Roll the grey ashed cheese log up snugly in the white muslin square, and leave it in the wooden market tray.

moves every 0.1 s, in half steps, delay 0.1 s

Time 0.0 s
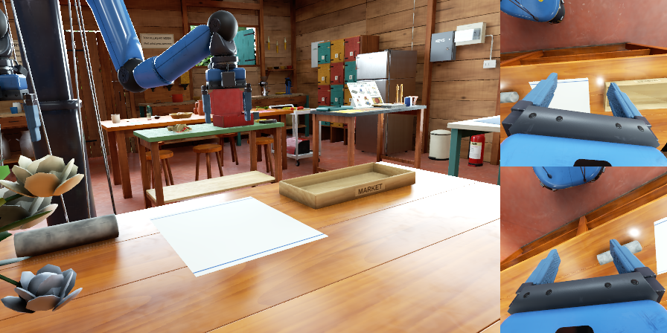C513 R375523435500600500597500523094e317485486 L485523488500600500597500523094e418490523

hold
B501502501
B505509504
B511517508
B516525511
B520533514
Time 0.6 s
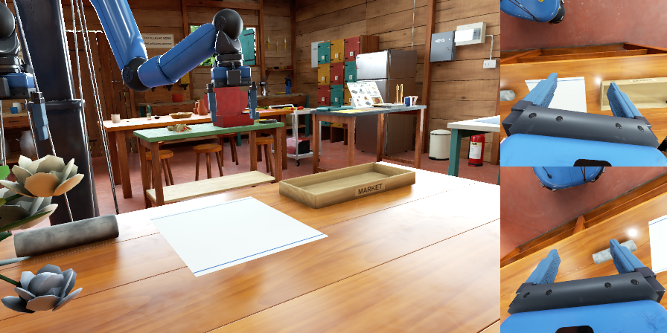C513 R381523434501600500597499524094e322485484 L490522489501600500597499524094e422490522

B524541518
B527546521
B530550523
B532554524
B533556525
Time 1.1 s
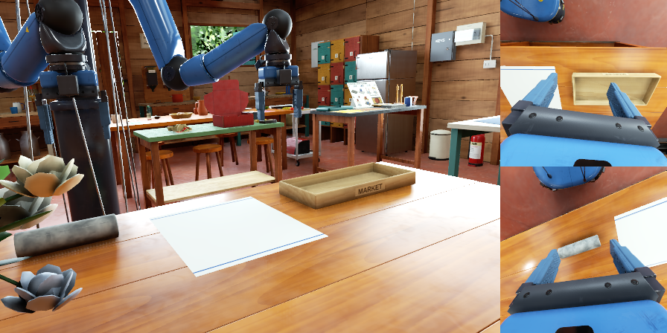C513 R418523429500600500595500532094e351485475 L523523492500600500595500532094e449490521

B533557525
B533557525
B533556525
B531552524
B528548522
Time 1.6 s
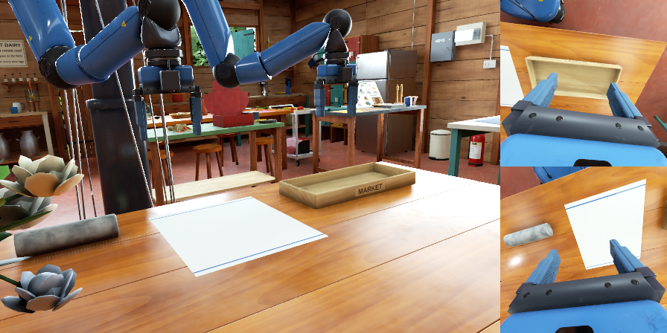C513 R464523428500600500591500541094e393485467 L562523500500600500591500541094e486490522

B525542519
B522536516
R494498501 B518529513
B513521510
B508512506
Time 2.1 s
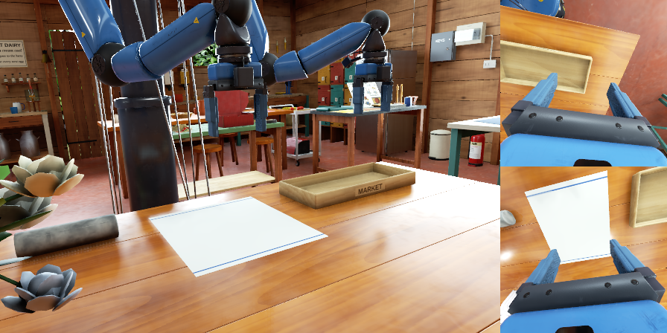C513 R494523429500600500589500547094e423485464 L588524508500600500589500547094e512490525

hold
hold
hold
hold
hold
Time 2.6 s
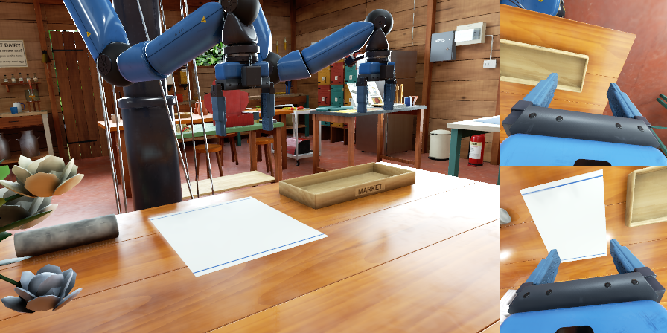C513 R496523430500600500588500547094e427485464 L589523509500600500588500547094e515490526

hold
hold
hold
hold
hold
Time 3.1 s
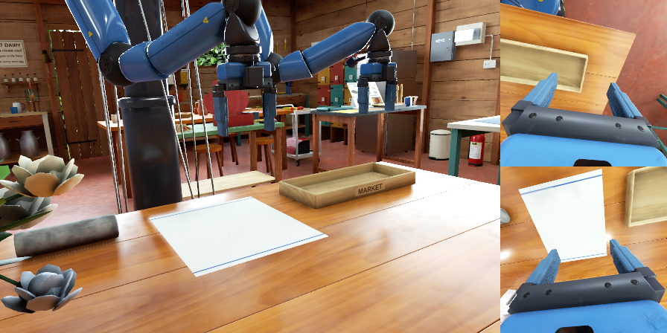C513 R497523430500600500588500547094e427485464 L590523509500600500588500547094e515490526

R498504501 L498504501
R500518500e500518500 L500518500e500518500
R502534499e500536500 L502534499e500536500
R502546499e500544500 L502546499e500544500
R502548499e498542501 L502550499e498542501
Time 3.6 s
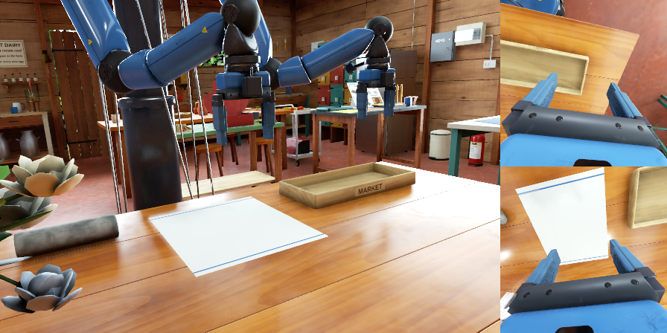C513 R496529430500600500588500547094e427489464 L589529509500600500588500547094e515494526

R498546501e498542501 L498546501e498542501
R498542501e500542500 L498540501e498542501
R498538501e500542500 L498538501e500542500
R500534500e502540499 L500536500e502540499
R500524500e502536499 L500524500e504536498
